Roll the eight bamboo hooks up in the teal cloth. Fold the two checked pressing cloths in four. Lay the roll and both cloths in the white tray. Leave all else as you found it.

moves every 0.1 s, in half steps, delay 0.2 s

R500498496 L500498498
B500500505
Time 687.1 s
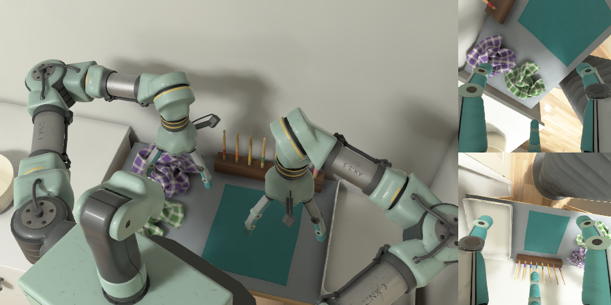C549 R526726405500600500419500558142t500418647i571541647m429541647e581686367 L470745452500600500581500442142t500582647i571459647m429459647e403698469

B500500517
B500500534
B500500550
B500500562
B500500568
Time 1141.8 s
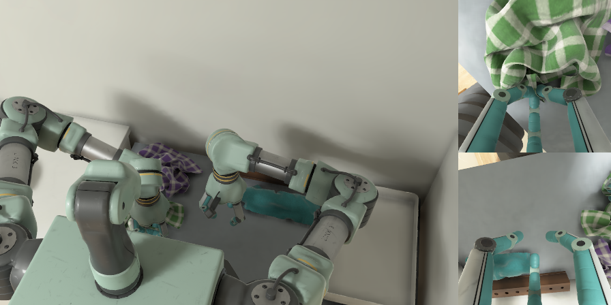C549 R497779443499600499441500581044t500470647i526515647m474515647e559722410 L451794439500600500524500597000t500511643i505497641m495497642e388708451

L496474492502534500500
L494472492502538500500
L494474492500538500500
L492474492500538500500
L492474492500538500500
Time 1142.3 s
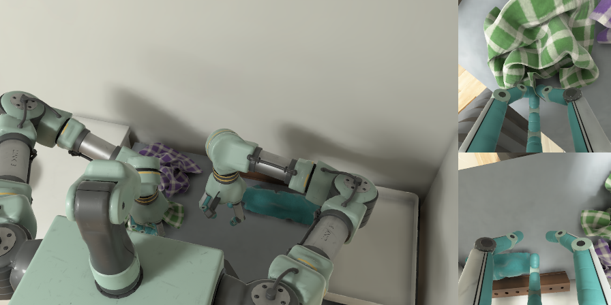C549 R497779443499600499441500581044t500470647i526515647m474515647e559722410 L451790438500600500543500590000t500511643i505497641m495496642e388703452

L492474494500538500500
L490476494500542500500
L488476493500544500500
Re498504500 L486476491500546500500e496462500
L484474493500544500500
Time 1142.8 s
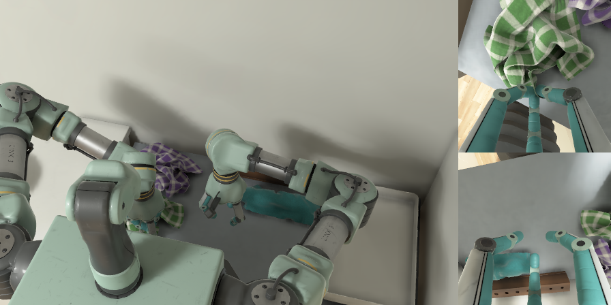C549 R497779443499600499441500581044t500470647i526515647m474515647e559722410 L448785437500600500569500572000t500510643i505497641m495496642e387698452

L480474493500544500500
L480476495500546500500
L476476497500546500500
L476478497500546500500m521513483
L476476497500546500500
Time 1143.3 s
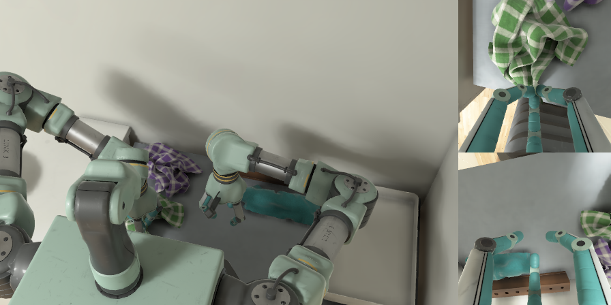C549 R497779443499600499441500581044t500470647i526515647m474515647e559722410 L444781436500600500589500546000t500510643i505497641m495497642e384690451

L476478497500546502500
L476480499500546502500
L476482501500544500500t500481489
L476482503500544500500i479511483
L478482503500544500500m521513482
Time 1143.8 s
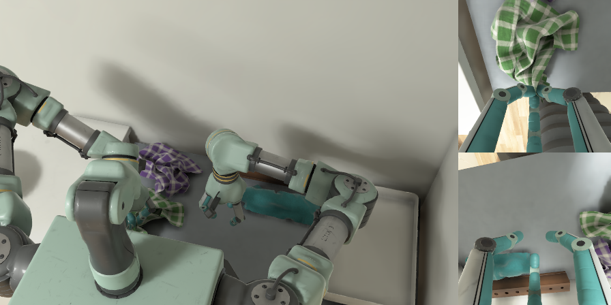C549 R497779443499600499441500581044t500470647i526515647m474515647e559722410 L439777436500600500599500515000t500510643i506498641m496496642e380684449

L478484503500544500500i478512483
L480484503500544500500e472490491
L480484503500544500500e476494489
L480484505500544500500t500481488m521514482e474494489
L478486507500542500500i477512482e474496489
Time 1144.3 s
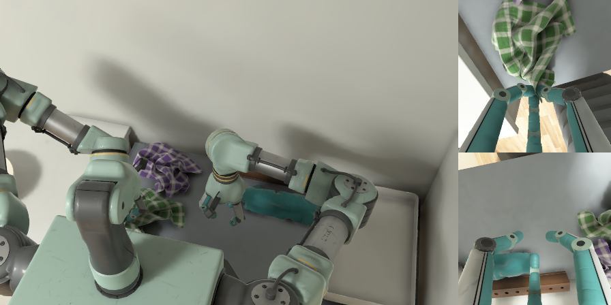C549 R497779443499600499441500581044t500470647i526515647m474515647e559722410 L435774437500600500599500484000t500509643i506498642m496496642e375680447

R500496498 L478486507500542500500e470500489
L478488507500542500500e472500489
L478488507500544500500e477496487
L478488509502544500500e477498487
L479488511502544500500m521514482e473504487
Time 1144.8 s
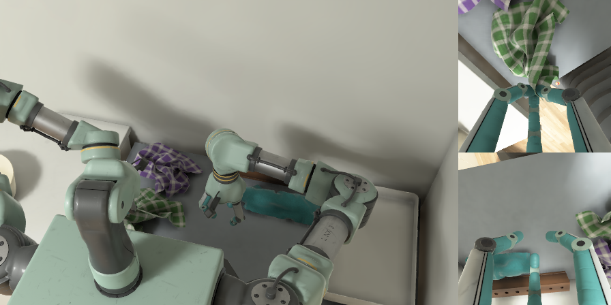C549 R497779443500600499441500581044t500470647i526515647m474515647e559722410 L430772439500600500589500455000t500509643i506499642m496497642e369679444

L479488511500544500500e473504487
L479490511500542502500m521514482e474506489
L486492507500530502500
hold
L498498500500506500500
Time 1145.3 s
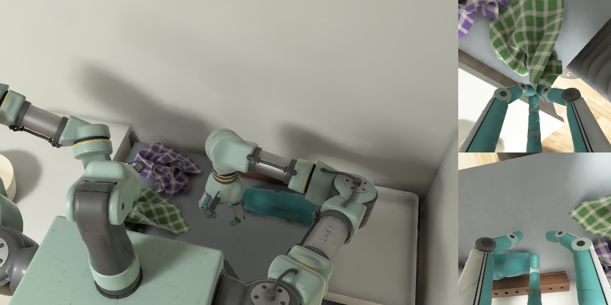C549 R497779443500600499441500581044t500470647i526515647m474515647e559722410 L426770442500600500573500432000t500509644i507499642m497497641e364680441

L500498498
hold
hold
hold
R480500497500490500500
R460502496500480500500t500501500i499500500m501500500
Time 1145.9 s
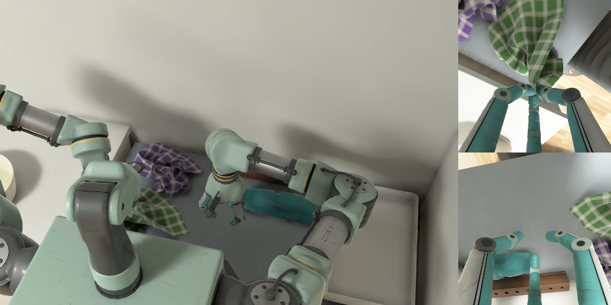C549 R497779443500600499441500581044t500470647i526515647m474515647e559722410 L426770442500600500572500431000t500509644i507499642m497497641e363680441

R444506495500472500500
R440508493500472500500t500502500i499499500m501499500
R442510495500470500500
R446510496502470502500i499499500
R450512496502470502500
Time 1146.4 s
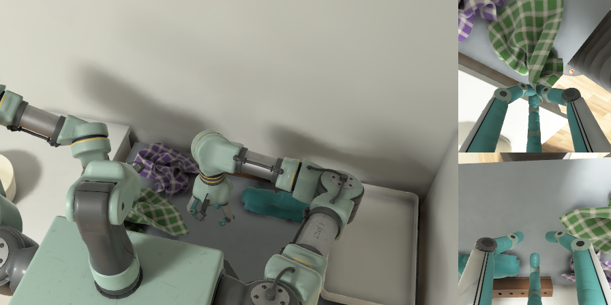C549 R487780442500600499428501570041t500472647i525514647m475514647e551724414 L426770442500600500572500431000t500509644i507499642m497497641e363680441

R454512496502472502500m501499500
R458514496500472500500e458528506
R462516496500472500500t500502500
R466516496500470500500t500501500i499499500m501500500
R470516497502472500500m501500500
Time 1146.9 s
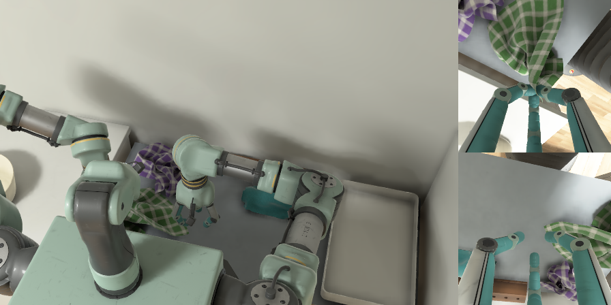C549 R477783442499600499415500553039t500473647i524514647m476513647e542729416 L426770442500600500572500431000t500509644i507499642m497497641e363680441

R474520497502480500500
R476522497
R478526497500496500500
R480526497
R486526497
